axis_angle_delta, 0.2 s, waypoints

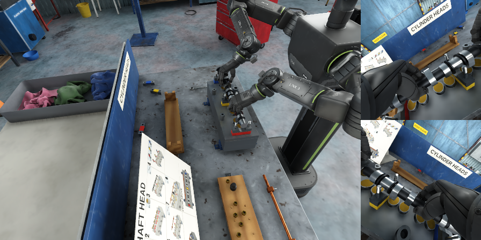R 443 -34 175, 6 22 -97, 100 1 7, 14, tips 13 27 104, 20 54 105, 5 52 106, -9 36 47, -18 35 43. L 444 141 175, 7 -19 -98, -100 -1 -7, 9, tips 12 -26 104, 20 -49 105, 5 -46 105, -9 -37 48, -18 -34 43. Base. Camera 672 728 773, 1 -68 -73, -99 8 -9

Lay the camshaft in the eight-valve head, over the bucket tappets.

right position: 0.0 -0.2 0.2; rotation: -1.00 0.00 0.00 1.1; gripper: 0.0; thumb: 0.7 4.2 -2.8; index: -0.3 -2.4 -1.1; middle: -0.1 -2.4 -1.5; ring: 0.0 0.0 0.0; little: 0.0 0.0 0.0
left position: 0.0 0.0 -0.2; rotation: -0.94 0.33 0.10 0.1; gripper: 0.0; thumb: 0.7 -4.2 -2.8; index: -0.5 2.5 -1.4; middle: -0.1 2.0 -1.5; ring: 0.0 0.0 0.0; little: 0.0 0.0 0.0
base: 0.0 0.0 0.0
